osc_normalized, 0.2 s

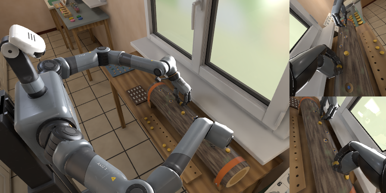R 630 -310 1034, 5 0 -100, 72 69 4, 11, tips 17 31 124, 25 59 125, 6 59 125, -13 40 62. L 647 -31 1034, -5 0 -100, -45 89 2, 11, tips 17 -33 124, 25 -60 124, 6 -60 125, -13 -40 62. Base. Camera 197 -682 1802, 26 69 -67, 90 -43 -10

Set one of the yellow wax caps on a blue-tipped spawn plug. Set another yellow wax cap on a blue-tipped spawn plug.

[0.010, 0.005, -0.013, 0.000, 0.000, 0.000, 1.00, 0.000, 0.000, 0.000, 0.000, 0.000, 0.000, 0.000, 0.000, 0.000, 0.000, 0.000, 0.000, 0.003, 0.000, -0.016, 0.000, 0.000, 0.000, 1.00, 0.000, 0.000, 0.000, 0.000, 0.000, 0.000, 0.000, 0.000, 0.000, 0.000, 0.000, 0.000, 0.000, 0.000, 0.000]
